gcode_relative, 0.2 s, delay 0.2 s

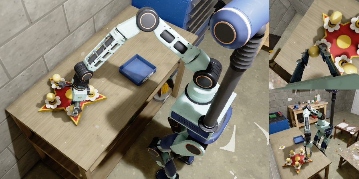R 520 394 112, 18 24 -95, 78 -63 -1, 42. Camera -127 810 1260, 33 -49 -81, -81 -59 3

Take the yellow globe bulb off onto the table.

G91 G1 X-13.2 Y6.2 Z-11.0 A4.7 B-3.6 C1.1 S32.7
